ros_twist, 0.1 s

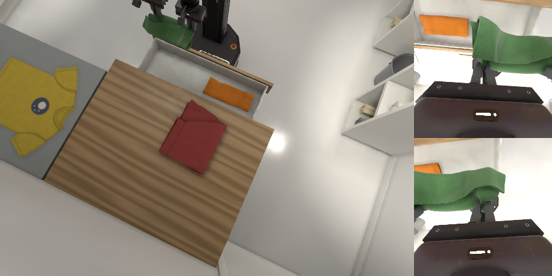R 435 -46 1097, -1 1 -100, 1 -100 -1, 8. L 432 121 1098, 0 0 -100, 1 -100 0, 8. Base. Camera 1004 458 2011, -18 -8 -98, -43 90 0

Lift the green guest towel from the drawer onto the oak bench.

right_twist: {linear: {x: -0.020, y: 0.002, z: 0.004}, angular: {x: 0.01, y: 0.11, z: 0.00}}
right_gripper: {position: 0.005}
left_twist: {linear: {x: -0.023, y: -0.001, z: 0.001}, angular: {x: -0.02, y: 0.15, z: 0.04}}
left_gripper: {position: 0.005}
cmd_vel: {linear: {x: 0.000, y: 0.000}, angular: {z: 0.00}}
